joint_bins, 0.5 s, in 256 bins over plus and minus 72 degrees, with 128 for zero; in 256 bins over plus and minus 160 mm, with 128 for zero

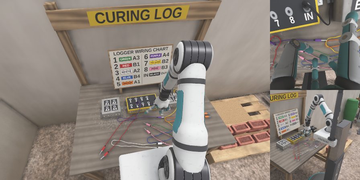R joints 14 44 114 1 24 139, 498 -110 118, -3 2 -100, -90 -43 2, 25, tips 0 -21 133, 108 -35 133, 12 17 132, -12 17 133, -113 -37 129. Torso joints 884. Base. Camera 19 172 976, 63 -12 -76, -18 -98 0

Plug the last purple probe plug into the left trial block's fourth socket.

128 137 127 126 117 173 41 128 128 128 128 128 128 128 128 128 128 128 128 128 128 128 128 128 128 128
